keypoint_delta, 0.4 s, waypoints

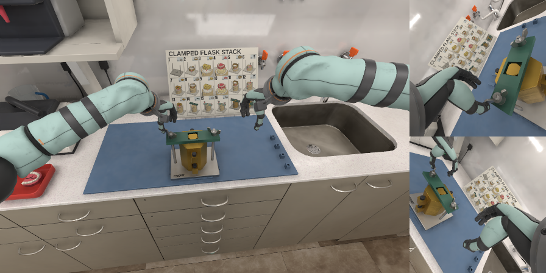R 129 333 413, 0 100 0, -36 0 93, 47, tips 13 9 104, 18 69 105, 3 69 105. L -113 406 471, 1 100 3, -37 3 -93, 44, tips 10 -13 104, 18 -69 105, 4 -70 105. Camera 580, 1 69 72, 100 -1 0

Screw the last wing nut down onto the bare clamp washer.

R501500500t500500500i500500500 L474454471502501493497501504t504503501i500501500m500500500
